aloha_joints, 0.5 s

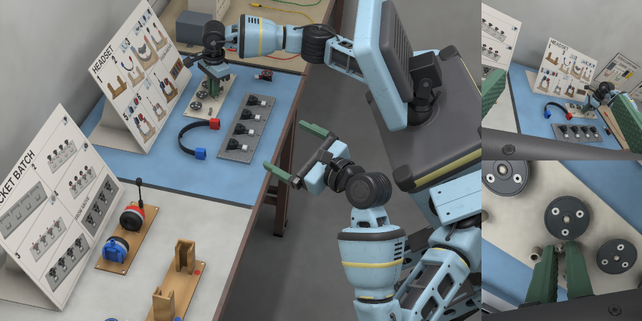R joints 119 56 -81 52 -95 90 -37, 601 -565 20, 0 1 -100, 53 -85 0, 10. L joints 98 48 -17 135 -107 63 49, 479 149 393, 67 -74 -7, -67 -64 36, 110. Torso joints 264. Base. Camera 684 1286 1350, -7 -75 -66, -100 7 3
[1.713, 0.837, -0.289, 2.351, -1.873, 1.097, 0.861, 1.00, 2.081, 0.981, -1.418, 0.907, -1.651, 1.576, -0.642, 0.09, 0.264, 0.000, 0.000, 0.000]

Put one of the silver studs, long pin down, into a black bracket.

[1.713, 0.836, -0.289, 2.351, -1.874, 1.097, 0.861, 1.00, 2.109, 0.951, -1.408, 0.974, -1.659, 1.616, -0.547, 0.00, 0.264, 0.000, 0.000, 0.000]
